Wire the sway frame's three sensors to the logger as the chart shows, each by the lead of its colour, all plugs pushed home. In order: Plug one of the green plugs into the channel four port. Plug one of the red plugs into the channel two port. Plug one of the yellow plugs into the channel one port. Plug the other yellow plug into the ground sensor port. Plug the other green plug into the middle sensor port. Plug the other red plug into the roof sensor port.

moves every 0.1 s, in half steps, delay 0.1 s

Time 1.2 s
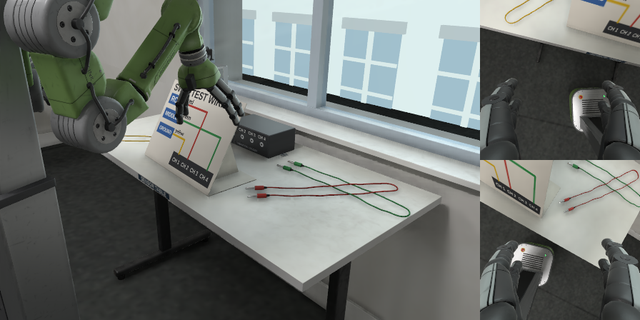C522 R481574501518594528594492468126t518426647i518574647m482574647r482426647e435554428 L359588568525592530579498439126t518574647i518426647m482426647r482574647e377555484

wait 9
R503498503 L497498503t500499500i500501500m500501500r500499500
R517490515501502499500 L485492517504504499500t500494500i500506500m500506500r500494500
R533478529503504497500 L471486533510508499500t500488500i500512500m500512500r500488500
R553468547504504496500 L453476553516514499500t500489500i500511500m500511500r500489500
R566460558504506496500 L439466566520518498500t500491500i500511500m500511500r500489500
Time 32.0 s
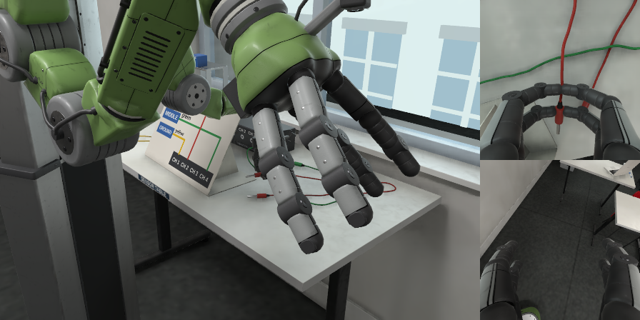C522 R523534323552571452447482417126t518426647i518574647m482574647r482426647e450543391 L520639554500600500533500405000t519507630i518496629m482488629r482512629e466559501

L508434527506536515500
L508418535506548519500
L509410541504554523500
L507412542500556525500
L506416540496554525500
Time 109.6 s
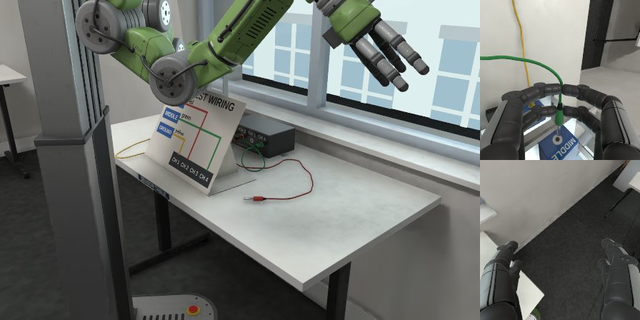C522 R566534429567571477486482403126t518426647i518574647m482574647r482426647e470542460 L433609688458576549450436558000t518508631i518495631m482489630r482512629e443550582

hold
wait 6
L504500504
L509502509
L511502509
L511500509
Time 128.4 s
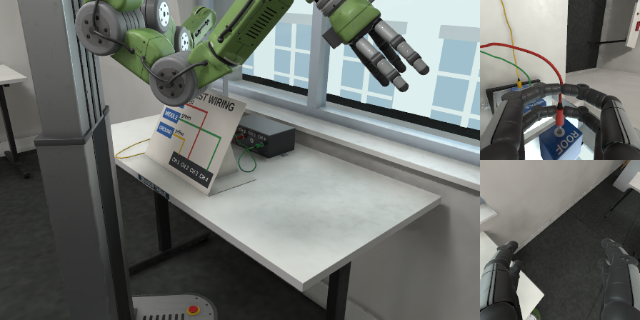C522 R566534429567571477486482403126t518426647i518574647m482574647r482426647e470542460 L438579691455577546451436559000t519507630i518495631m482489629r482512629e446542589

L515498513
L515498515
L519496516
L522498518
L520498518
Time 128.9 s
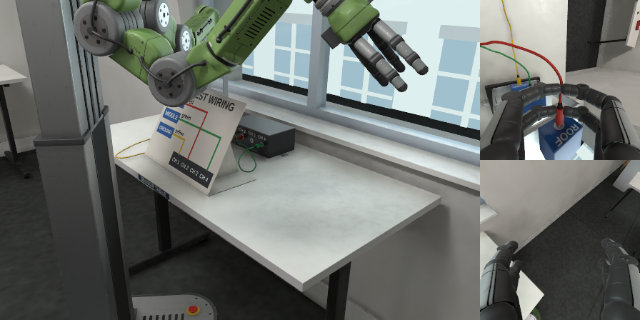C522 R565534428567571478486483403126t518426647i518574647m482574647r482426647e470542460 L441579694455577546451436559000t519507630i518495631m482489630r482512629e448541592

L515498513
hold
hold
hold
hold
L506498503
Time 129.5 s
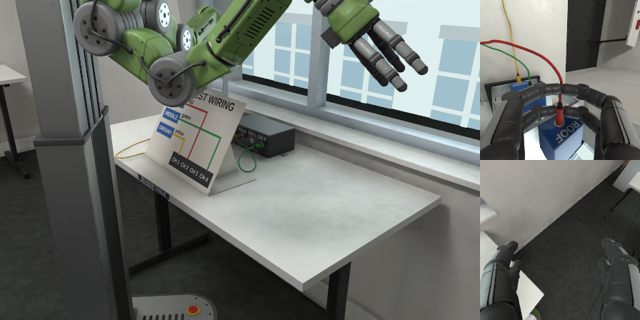C522 R565534428567571478486483403126t518426647i518574647m482574647r482426647e470542460 L442579694455577546451436559000t519507630i518495631m482489630r482512629e448541593

L500498500
L498500498
L496500496
hold
L498498496
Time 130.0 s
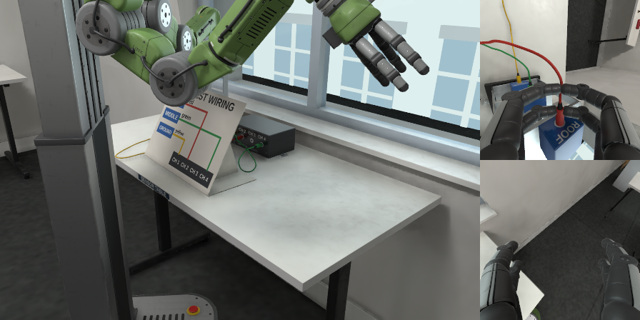C522 R566534429567571477486482403126t518426647i518574647m482574647r482426647e470542460 L442579694456577547451436559000t519507630i518495631m482489629r482512629e447541591

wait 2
L500498498
L500498500i500520485
L500498502t500493494i500513490m500513493r500487493
Lt500504498i500498497m500501498r500498498
L500498500t500511501i500487500m500493501r500507501
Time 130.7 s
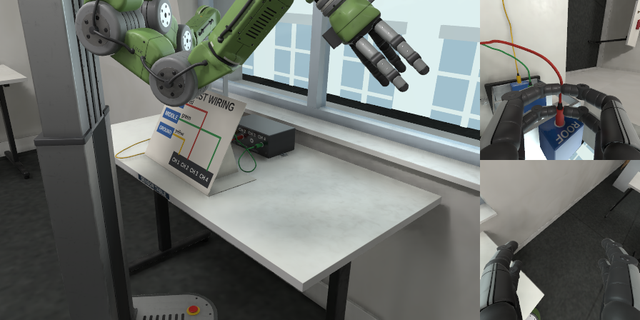C522 R566534429567571477486482403126t518426647i518574647m482574647r482426647e470542460 L442579694456577546451436559000t519508630i518495631m482488630r482512629e448541592

Lt500512501i500485500m500492501r500508501
Li500487501m500492501r500508501
Lt500503500i500495501m500496501r500503501
Li500499500m500499500
Lm500501500r500499500
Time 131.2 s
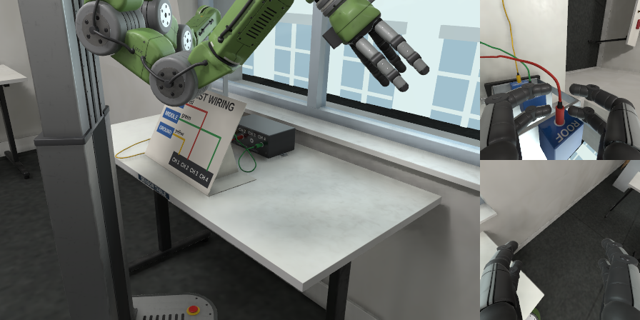C522 R566534429567571477486482403126t518426647i518574647m482574647r482426647e470542460 L442579694456577547451436559024t519520631i518480631m482480631r482520631e448541592

hold
hold
hold
hold
hold
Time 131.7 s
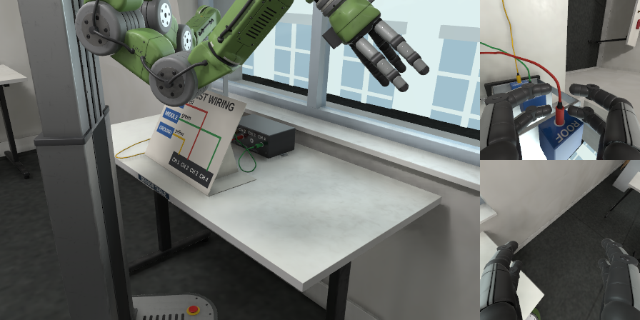C522 R566534429567571477486482403126t518426647i518574647m482574647r482426647e470542460 L442579694456577547451436559024t519520631i518480630m482480631r482520631e448541592

hold
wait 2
L499494494
L503488490
L507482487
L511478487
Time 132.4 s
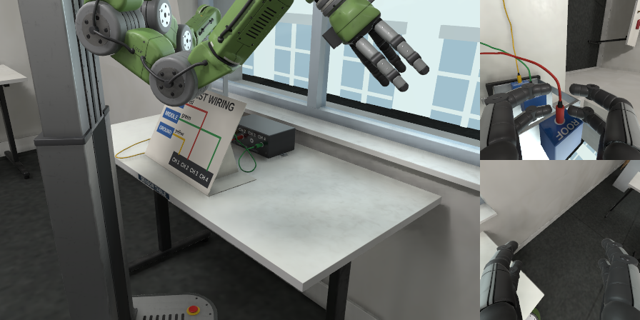C522 R566534429567571477486482403126t518426647i518574647m482574647r482426647e470542460 L443577693456577547451436559024t519520631i518480630m482481631r482520631e448541591

L513468485500502498500
L515456483499504494500t500503500i500497500m500497500r500503500
L513438485501506488500t500508500i500492500m500491500r500509500
L511422487500508482500t500513502i500486502m500486502r500514502
L507408489500510474500t500513507i500483510m500483510r500517510
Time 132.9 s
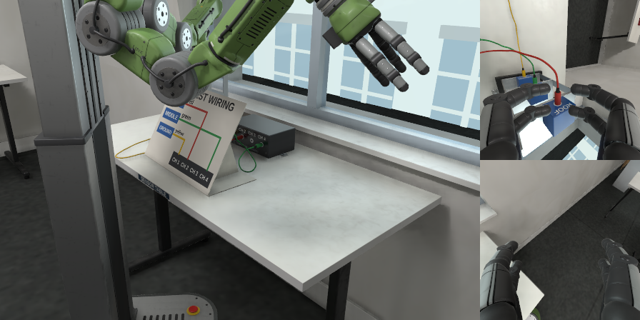C522 R566534429567571477486482403126t518426647i518574647m482574647r482426647e470542460 L447567689461578548450438560030t519524631i518477631m482477631r482523631e447538589

L505398494501510470500t500516515i500483515m500483515r500517515
L504394496501506466500t500515513i500487511m500487511r500513511
L501394494501500464500t500516507i500483506m500483506r500516506
L503396490497490464500t500513502i500487502m500487502r500513502
L505400486493482466500
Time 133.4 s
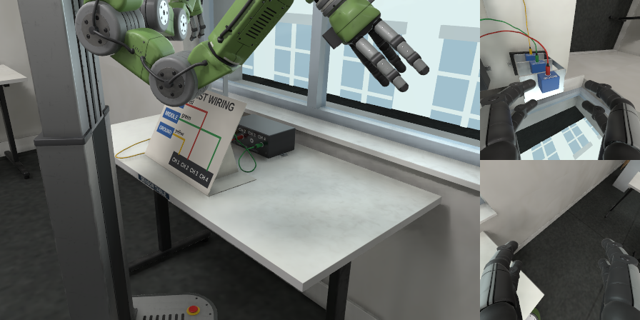C522 R566534429567571477486482403126t518426647i518574647m482574647r482426647e470542460 L450538687490586551436455563086t519551647i518449646m482449647r482551646e444524592

L504416478492478471500t500505499
L499440466492478477500
L490480449493486487500t500501500i500499500m500499500
L482522433496496494500
L476556432500508502500
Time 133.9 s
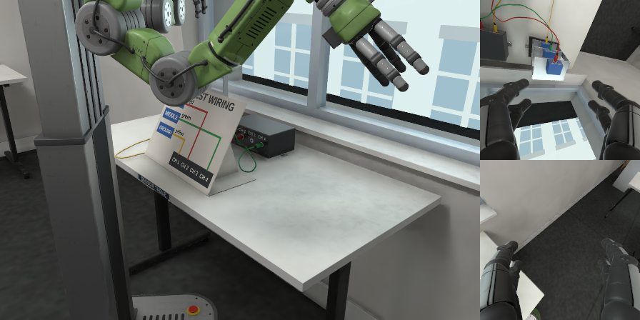C522 R566534429567571477486482403126t518426647i518574647m482574647r482426647e470542460 L450523679500589545420473554098t519558646i518443646m482443647r482557647e443519595

L473574436503518508500
L474574448505522510500
L477566462505520510500
L482554473503516508500
L488538481502512506500
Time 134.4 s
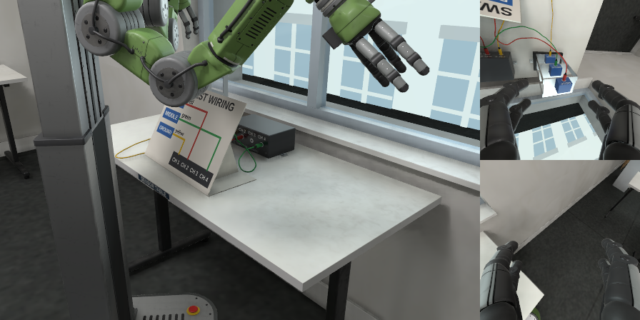C522 R566534428567571477486482403126t518426647i518574647m482574647r482426647e470542460 L444541663501587549432465564099t519558647i518443646m482443647r482557647e440539575

L493520491
L496506496
hold
hold
hold
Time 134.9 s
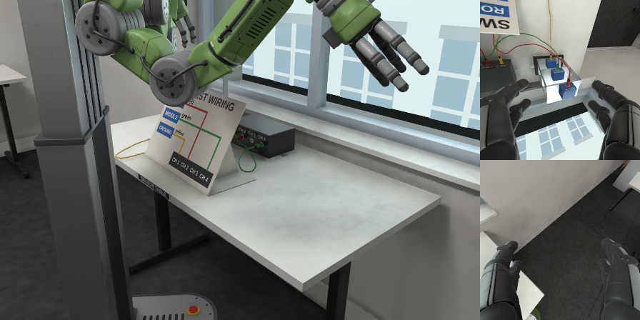C522 R566534429567571477486482403126t518426647i518574647m482574647r482426647e470542460 L443545662502587550435463566099t519558647i518443646m482443647r482557647e440541573

hold
hold
hold
hold
hold
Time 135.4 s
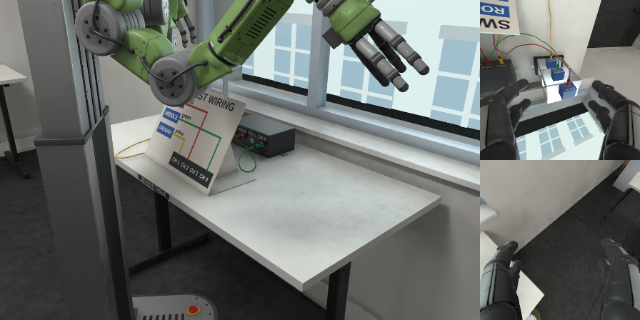C522 R566534429567571477486482403126t518426647i518574647m482574647r482426647e470542460 L443545662502587550435463566099t519558647i518443646m482443647r482557647e440541573

done
